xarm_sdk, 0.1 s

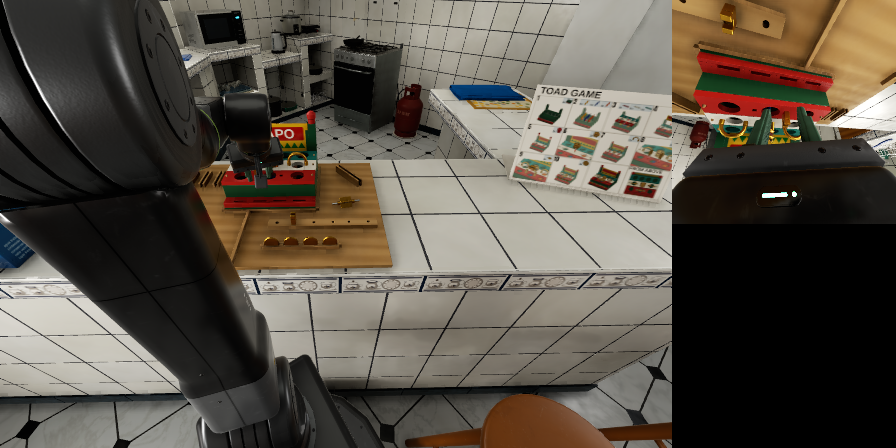R 505 -189 143, 55 -10 -83, 18 98 0, 36. Base. Head -32 42. Camera -99 -44 505, 63 -39 -67, -53 -85 0
arm.set_servo_cartesian([504.6, -188.5, 143.4, -179.8, 33.7, 169.8])
arm.set_gripper_position(282)
base.move(0.0, 0.0, 0.0)
head.move(-31.8, 42.1)

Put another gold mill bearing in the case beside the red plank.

arm.set_servo_cartesian([487.8, -193.7, 137.3, -179.8, 26.5, 184.6])
base.move(0.1, 0.0, 0.0)
